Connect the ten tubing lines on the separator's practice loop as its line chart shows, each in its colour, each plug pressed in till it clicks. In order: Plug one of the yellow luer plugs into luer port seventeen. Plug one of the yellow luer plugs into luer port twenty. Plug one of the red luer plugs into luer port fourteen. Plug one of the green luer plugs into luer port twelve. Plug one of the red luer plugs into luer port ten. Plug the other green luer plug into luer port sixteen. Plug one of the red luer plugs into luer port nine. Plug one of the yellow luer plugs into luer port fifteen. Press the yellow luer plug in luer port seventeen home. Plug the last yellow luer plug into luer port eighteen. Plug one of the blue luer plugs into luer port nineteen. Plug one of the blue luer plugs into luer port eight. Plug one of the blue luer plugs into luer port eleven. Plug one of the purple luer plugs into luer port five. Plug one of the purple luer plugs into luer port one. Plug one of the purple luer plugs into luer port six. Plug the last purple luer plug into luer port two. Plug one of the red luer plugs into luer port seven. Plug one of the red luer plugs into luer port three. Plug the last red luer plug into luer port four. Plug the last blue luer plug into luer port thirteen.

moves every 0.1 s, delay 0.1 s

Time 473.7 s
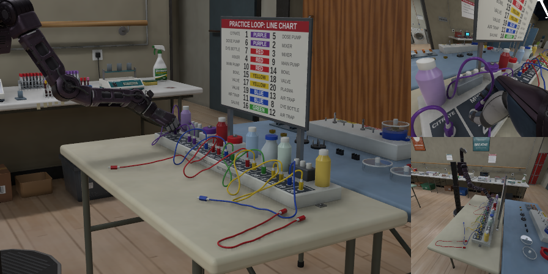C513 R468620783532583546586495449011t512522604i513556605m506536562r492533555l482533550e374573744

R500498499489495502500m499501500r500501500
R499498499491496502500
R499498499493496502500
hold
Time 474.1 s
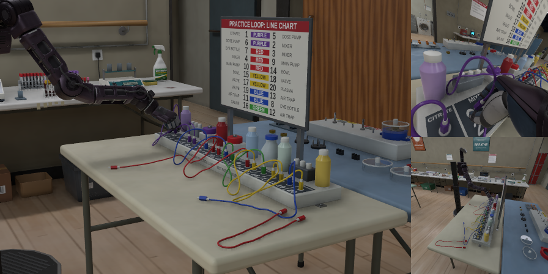C513 R468620782527589536589491456011t512522604i513556605m505537562r492534555l482533550e377572744

hold
hold
hold
hold
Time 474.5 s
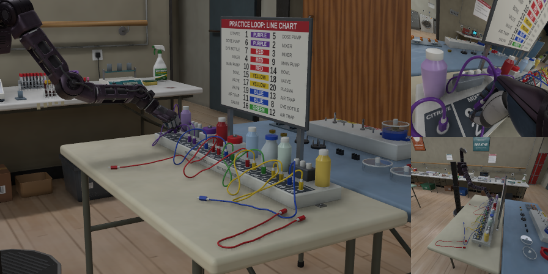C513 R468620782525591533590490458011t512522604i513556605m505537562r492534555l482533550e377571743

R499500500498501501500
R499499499496502502500
R499499500494503503500
R499499500493503503500
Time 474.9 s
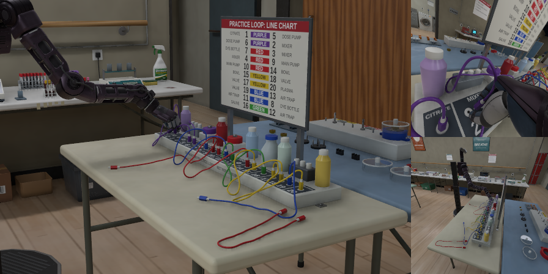C513 R468620782524592531590491457011t512522604i513556605m505537562r492534555l482533550e378571744

R499499501494503503500
R499499500496502502500
R499499500497501501500
hold
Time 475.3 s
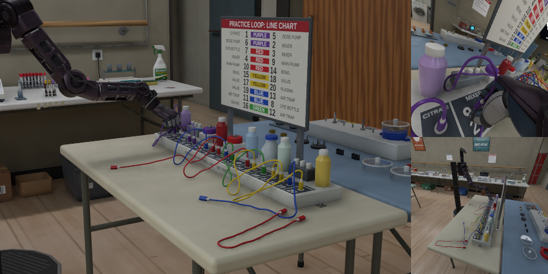C513 R468620781522595523588491454011t512522604i513556605m505537562r492534555l482533550e379570747

hold
R499499500500496500500
R499499500500492499500
R499499499499488498500
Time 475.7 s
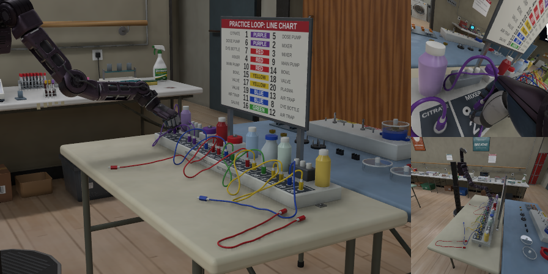C513 R468620781521595522589490456011t512522604i513556605m505537562r492534555l482533550e379570747

R498499499499486498500
R498498500499486498500
R499499500500489498500
R499499500500494499500
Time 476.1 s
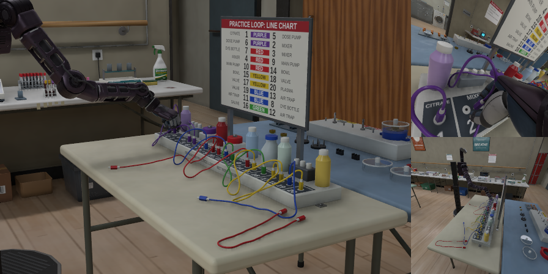C513 R468620781520595524595488472011t512522604i513556605m505537562r492534555l482533550e379570741

hold
hold
hold
Rt501508500
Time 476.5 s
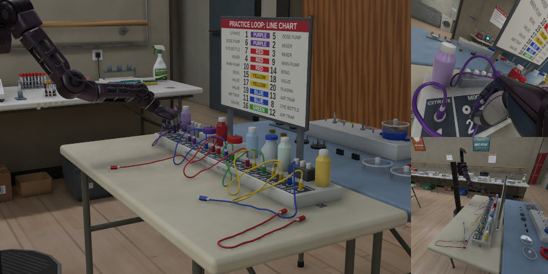C513 R468620781519595525596487477011t512522604i513556605m505537562r492534555l482533550e380569740

hold
Rt501509499
Rt501510498
Rt501508499
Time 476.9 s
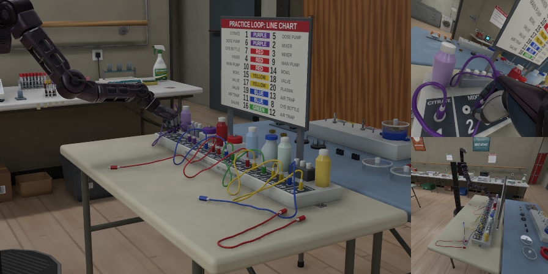C513 R468620781519595525596487477004t513530604i513556605m505537562r492534555l482533550e380569740

hold
Rt500507499
Rt500508498
Rt500506498
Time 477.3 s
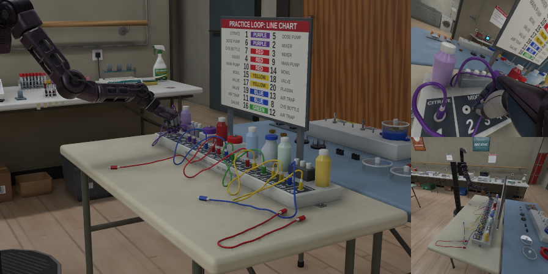C513 R468620781519595525596487477000t514537603i513557605m505537562r492534555l482533550e380569740

Rt500500499
Rt500496500
Rt500496501
Rt500497501
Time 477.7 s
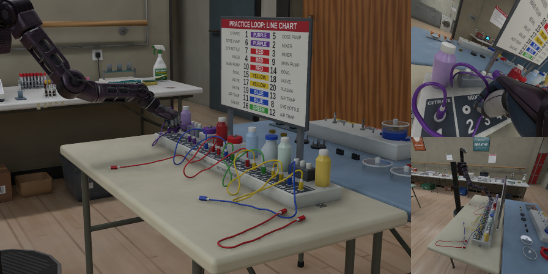C513 R468620781519595525596487477000t514541602i513556605m505537562r492534555l482533550e380569740

Rt499489502
hold
Rt499490501
Rt499490501
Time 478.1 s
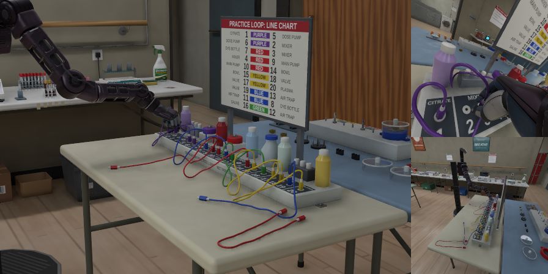C513 R468620781519595525596487477002t513532604i513556605m505537562r492534555l482533550e380569740

hold
hold
hold
hold
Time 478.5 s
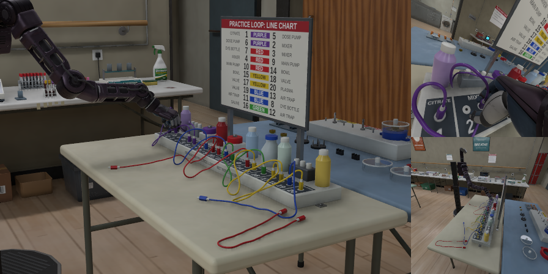C513 R468620781519595525596487477012t512522605i513556605m505537562r492534555l482533550e380569740

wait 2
R499499502501500501500
R499499504502501503500
R499498506505502505500
R499498507507503508500
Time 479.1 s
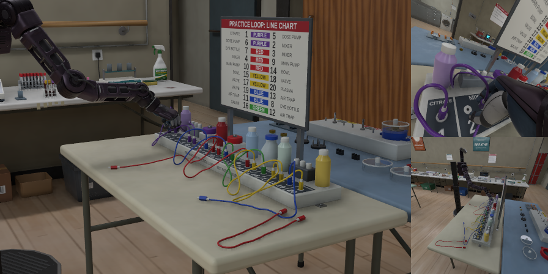C513 R468620782517595527596490476012t512522605i513556605m505537562r492534555l482533550e380569740

R499498507508504509500
R499499507509504509500
R499499508509503509500
R499499507508503508500
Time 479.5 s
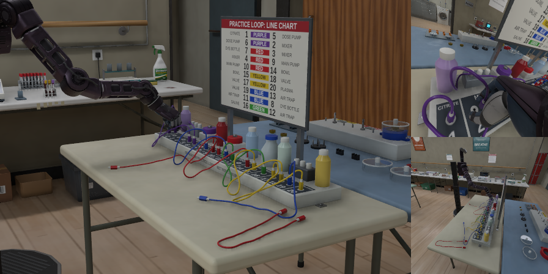C513 R467619785507593537595504470012t512522605i513556605m505537562r492534555l482533550e382568742

R499499506505502506500
R498500504503502504500
hold
R499499501
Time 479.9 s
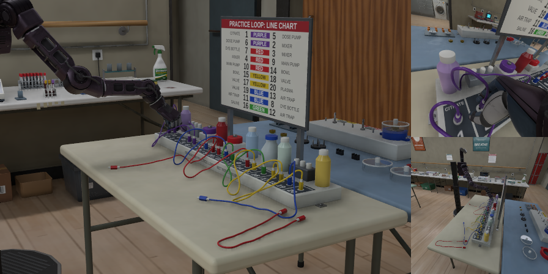C513 R467619788501590543594514468012t512522605i513556605m505537562r492534555l482533550e384566745

hold
hold
hold
hold
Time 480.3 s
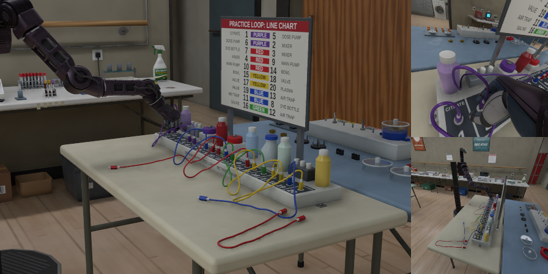C513 R467619788501590543594514468012t512522605i513556605m505537562r492534555l482533550e384566745

R499499500501500501500
R499500499502500502500
hold
R499501500
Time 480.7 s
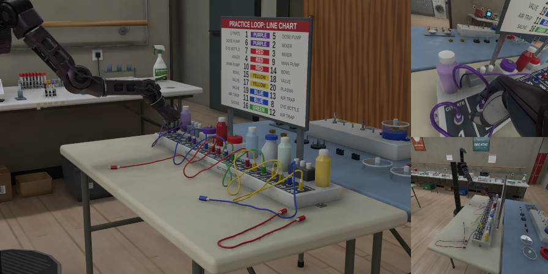C513 R467619787500589545594516468012t512522605i513556605m505537562r492534555l482533550e384566745

hold
R498501500
R499502500
R499502500
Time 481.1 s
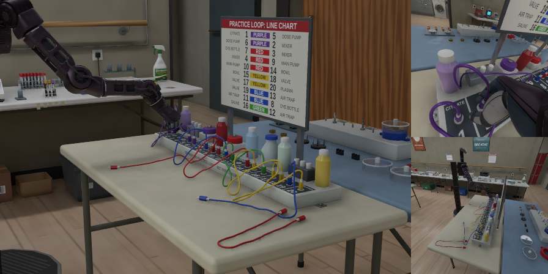C513 R467620787500589545594516468012t512522605i513556605m505537562r492534555l482533550e385566745

R499502501
hold
R499501500
hold
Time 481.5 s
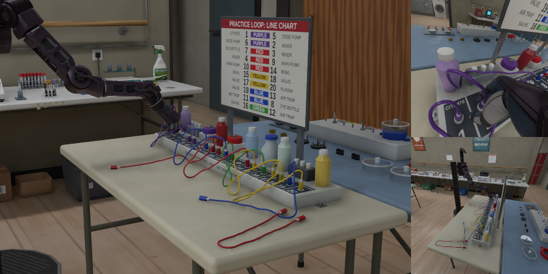C513 R467621788500589545594516468012t512522605i513556605m505537562r492534555l482533550e385566745

R499500500
hold
hold
hold
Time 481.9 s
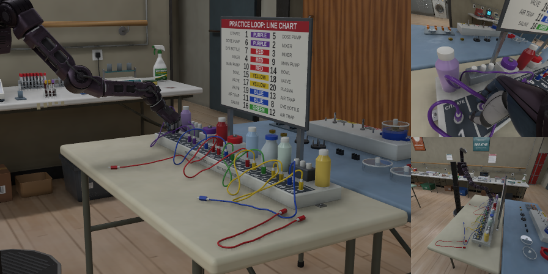C513 R467621787500589545594516468012t512522605i513556605m505537562r492534555l482533550e385566745

R499499500500499499500
R499499499500498497500
R498499498500498495500
R498499498500497493500
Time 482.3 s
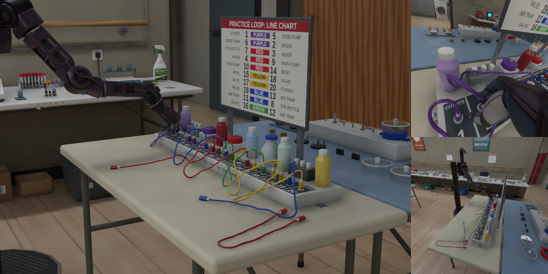C513 R467621787501589545594514470012t512522605i513556605m505537562r492534555l482533550e384566745

R498498499500497493500
R498499499500496493500e496503490
R498499499500496492500
R498499498500496492500
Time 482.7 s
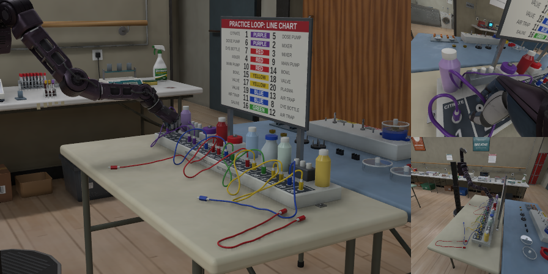C513 R467621787507589545597505474012t512522605i513556605m505537562r492534555l482533550e382568742

R498499499500498494500
R499499499500499496500
hold
hold
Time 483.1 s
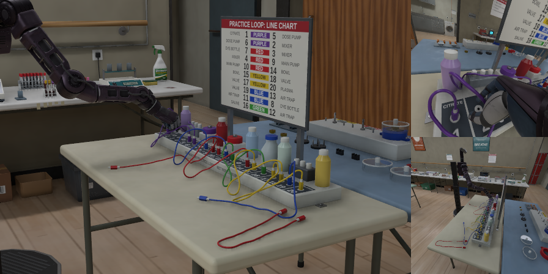C513 R467621786513588545597497477012t512522605i513556605m505537562r492534555l482533550e380569739

hold
hold
R498499499501500500500t500497500i500504500
R497499498
R495499496503502499500
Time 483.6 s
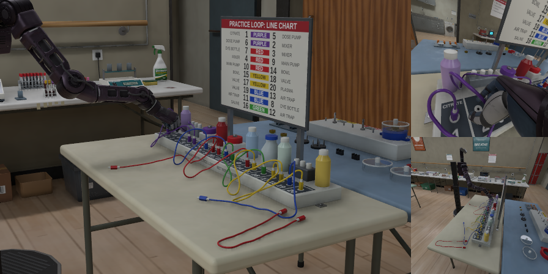C513 R467621786513588546597498477013t512521605i513557605m505537562r492534555l482533550e380569739

R494498494504503499500
R493499493505504499500
R494499493506504499500
R494500493506505498500
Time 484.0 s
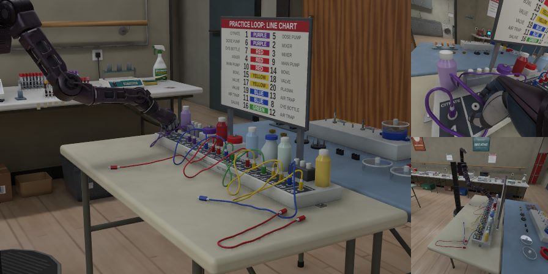C513 R465620784515586549596498474017t512519605i513560605m505537562r492534555l482533550e377571736

R494499493506505498500
R493499493506504499500
R493500493505504499500
R495500494503503499500
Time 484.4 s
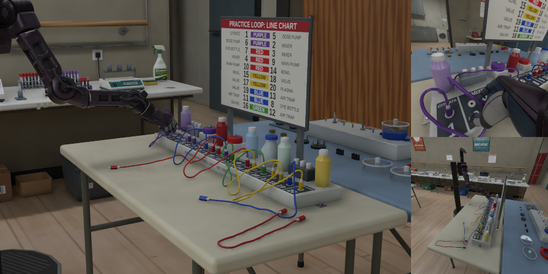C513 R463620781520581555595499468017t512519605i513560605m505537562r492534555l482533550e372574734

R496500497502502499500
R498499499
hold
hold
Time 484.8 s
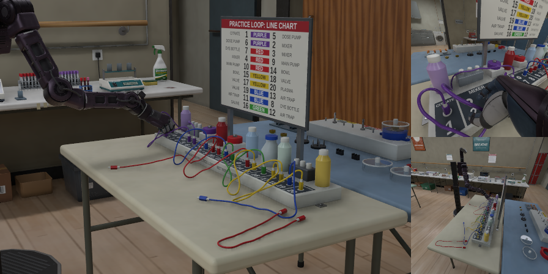C513 R462620780523579557594499465017t512519605i513560605m505537562r492534555l482533550e369575733

hold
R497499499t501496500i500503500
R494498497
R491498494t500497500
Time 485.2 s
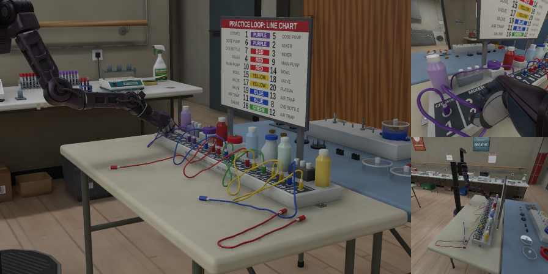C513 R461620779523579557594499465018t512518605i513561605m505537562r492534555l482533550e369575733

R488497492
R486497490
R486497490
R487497491499500501500
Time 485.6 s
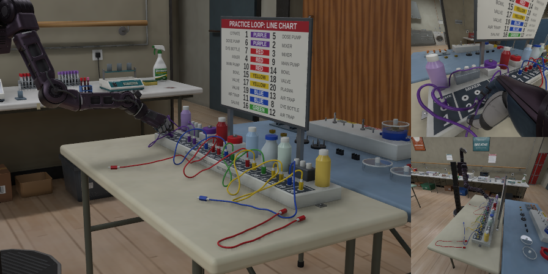C513 R457619776523579557594499465022t513515605i513563605m505537562r492534555l482533550e365576729

R487498491497501501500
R486497491496501502500
R486498491496502502500
R487497491496502502500
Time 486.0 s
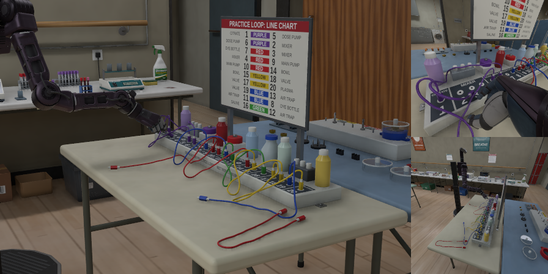C513 R452618772522581555593499464022t513515605i513563605m505537562r492534555l482533550e360577725

R487498491495502502500e492500491
R486497491495501502500e493499491
R486497491494501502500e492500493
R487497491494502502500e492501495
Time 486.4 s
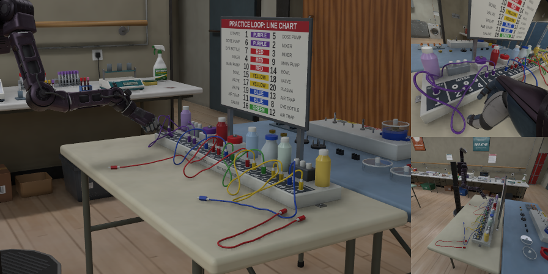C513 R447617768521585549592499462022t513515605i513563605m505537562r492534555l482533550e357578722

R487497491494502502500
R487497492495502503500
R487497492495502503500
R487496492495502502500
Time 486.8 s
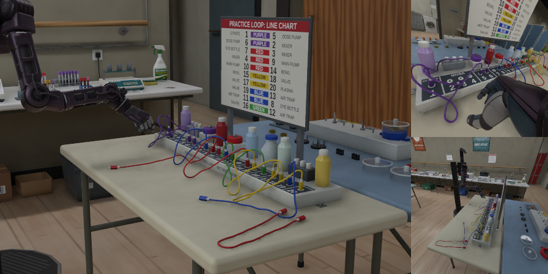C513 R442616764519589542591499459022t513515605i513563605m505537562r492534555l482533550e353578720

R487496491495501502500
R487497491496501502500
R487497492497501501500
R490498495498501501500
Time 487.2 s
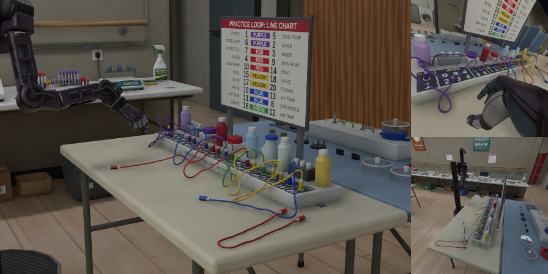C513 R437615760518592536591499458022t513515605i513563605m505537562r492534555l482533550e350578718

R494498497
hold
hold
hold
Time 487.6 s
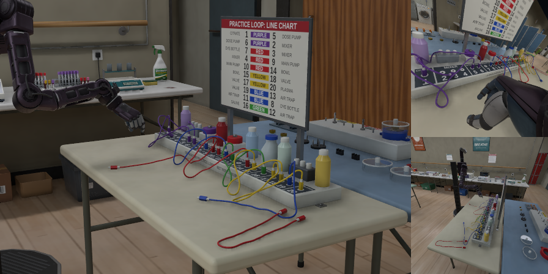C513 R434614758517593534590499457022t513515605i513563605m505537562r492534555l482533550e348578717

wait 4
R502498502498498500500t500506500i500496500
R505495503497494499500
R512491505493486499500t500506500i500496500
R517487507490479499500i500496500
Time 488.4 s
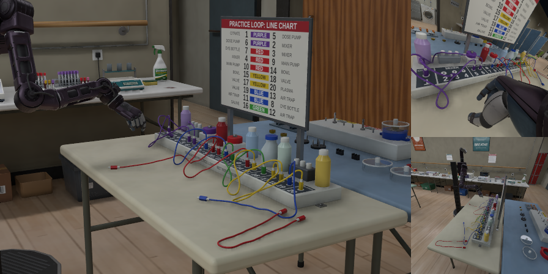C513 R436613759516593532592497462016t513520605i513560605m505537562r492534555l482533550e349578716

R520486509487474499500t500504499
R519487509486472498500t501510497i501491498m501500498r500500498l500500498
R518488509486470498500t500503499i500497499m501500500r499500500l500499500
R516490509486470499500t501507498i501493498m500500499r500500499l500500499
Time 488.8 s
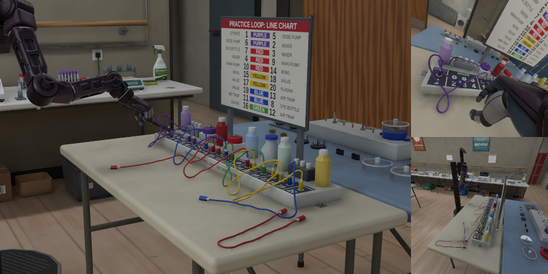C513 R443609761509598519600492497005t513527603i514553604m505537561r492534554l482533549e363570709

R516491510486470499500t499494501i499503501m500500501r500500501l500500501e541465487
R516493510486471498500e540464492
R516494510486471498500t499494502e538465497
R515495511486470498500e536466503
